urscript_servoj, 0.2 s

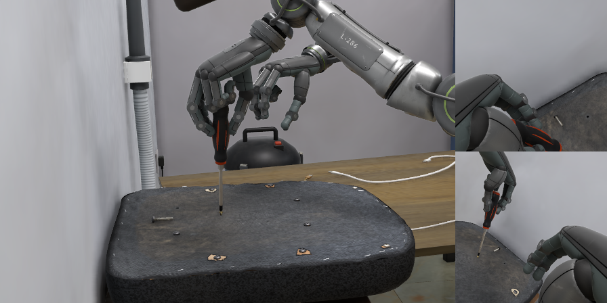R joints 48 12 81 48 -67 -18, 828 -82 374, 27 41 -87, 70 54 47, 44, tips 18 24 148, 28 86 149, 8 86 149, -12 48 79, -26 47 71. L joints 66 8 64 -6 -89 28, 897 183 411, 9 2 -100, -95 -29 -9, 19, tips 17 -36 147, 28 -71 149, 8 -75 149, -12 -49 68, -26 -48 61. Torso joints 480. Camera 677 1450 672, 16 -96 -23, -99 -15 -4
servoj([0.8336, 0.2089, 1.4090, 0.8368, -1.1760, -0.3163]) # right
rq_move(156) # right
set_thumb([0.018, 0.024, 0.148]) # right
set_index([0.028, 0.086, 0.149]) # right
set_middle([0.008, 0.086, 0.149]) # right
set_ring([-0.012, 0.048, 0.079]) # right
set_little([-0.026, 0.047, 0.071]) # right
servoj([1.1462, 0.1470, 1.1118, -0.0975, -1.5516, 0.4893]) # left
rq_move(212) # left
set_thumb([0.017, -0.036, 0.147]) # left
set_index([0.028, -0.071, 0.149]) # left
set_middle([0.008, -0.075, 0.149]) # left
set_ring([-0.012, -0.049, 0.068]) # left
set_little([-0.026, -0.048, 0.061]) # left
set_torso([0.480])

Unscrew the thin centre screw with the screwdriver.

servoj([0.8343, 0.2090, 1.4067, 0.8374, -1.1750, -0.3169]) # right
set_middle([0.008, 0.087, 0.148]) # right
set_ring([-0.012, 0.048, 0.078]) # right
set_little([-0.025, 0.047, 0.071]) # right
servoj([1.2141, 0.0564, 0.9766, -0.4141, -1.7131, 0.9423]) # left
rq_move(245) # left
set_thumb([0.020, -0.060, 0.139]) # left
set_index([0.026, -0.062, 0.146]) # left
set_middle([0.007, -0.062, 0.143]) # left
set_ring([-0.012, -0.050, 0.067]) # left
set_little([-0.025, -0.049, 0.061]) # left
